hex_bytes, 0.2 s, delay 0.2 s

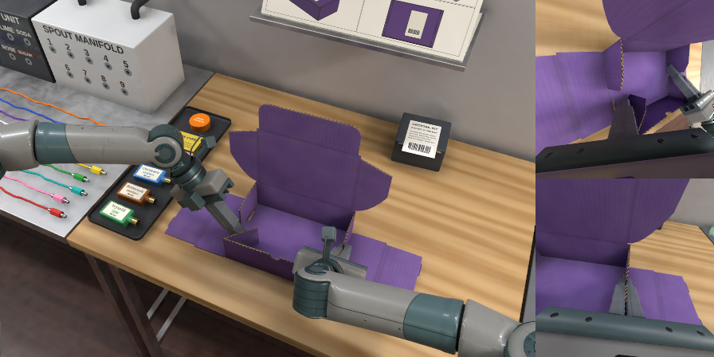R 141 906 611, 31 61 73, 92 0 -40, 3. L -79 892 646, 52 82 -23, 76 -57 -32, 0. Base. Camera 1785, -2 74 67, 100 2 0

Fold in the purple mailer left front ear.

800800800800800800FFF84E7CF7D3800800800FFF800800800
